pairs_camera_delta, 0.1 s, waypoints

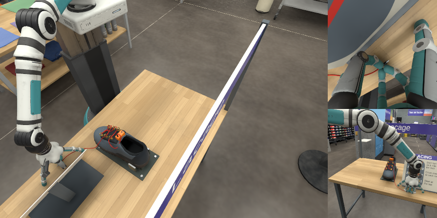R -487 253 866, 0 60 80, -79 -49 38, 5, tips 0 -10 132, 101 -33 139, 7 8 132, -8 9 132, -100 -32 139. Base. Camera 849, 0 -61 -80

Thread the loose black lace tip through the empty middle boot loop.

position x=+0 y=+2 z=+3 rotation rx=+0.3 ry=+0.1 rz=+0.0 grip=+10 thumb thumb_x=+0 thumb_y=-6 thumb_z=+1 index index_x=+14 index_y=-4 index_z=-11 middle middle_x=+2 middle_y=+3 middle_z=+0 ring ring_x=-1 ring_y=+4 ring_z=+1 little little_x=-10 little_y=-3 little_z=-7 | base forward=+0 left=+0 turn_left=+0.0
